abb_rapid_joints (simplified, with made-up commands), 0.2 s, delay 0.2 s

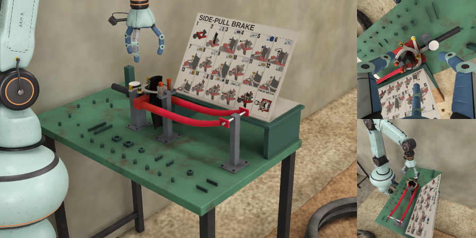R joints 27 2 103 4 68 -45, 362 -182 294, -2 0 -100, 96 29 -2, 101, tips 0 -58 147, 50 29 147, -51 29 147. Torso joints 245. Base. Camera -977 -1106 826, 78 46 -43, 50 -87 -3
MoveAbsJ [27.1,2.4,102.8,3.6,67.7,-44.9], v10, fine, tool0;
g_MoveTo 100.5;
Set_thumb [0.0,-58.4,146.7];
Set_index [50.1,29.0,146.9];
Set_middle [-50.5,29.4,146.6];
Set_torso [244.7];
Set_base [0.0,0.0,0.0];

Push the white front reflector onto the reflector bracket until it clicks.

Stop;
